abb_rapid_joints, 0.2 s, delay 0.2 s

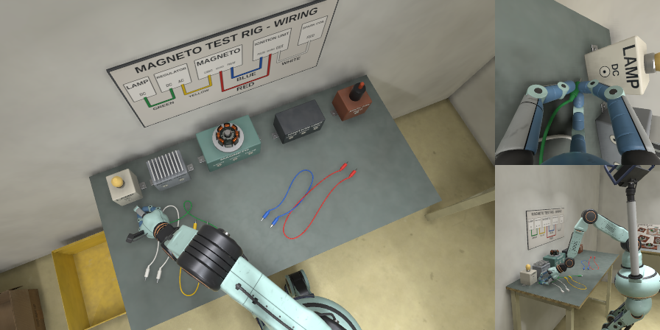R joints -34 45 111 10 -38 51, 519 364 836, 70 41 -59, 69 -60 40, 8, tips 0 -13 145, 9 5 144, -11 9 146. Torso joints 259. Base. Camera 179 115 2003, 29 -13 -95, -38 -93 1
MoveAbsJ [-34.1,44.9,111.0,9.6,-37.8,50.8], vmax, fine, tool0;
g_MoveTo 8.4;
Set_thumb [0.0,-12.6,145.0];
Set_index [8.6,4.9,144.3];
Set_middle [-11.2,8.7,145.9];
Set_torso [259.4];
Set_base [0.0,0.0,0.0];

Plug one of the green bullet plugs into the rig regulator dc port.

MoveAbsJ [-34.2,44.6,111.2,9.9,-37.5,50.4], vmax, fine, tool0;
g_MoveTo 0.0;
Set_thumb [0.0,-11.8,145.2];
Set_index [8.0,4.7,144.0];
Set_middle [-6.8,3.3,143.2];
Set_base [-0.2,-0.1,0.0];
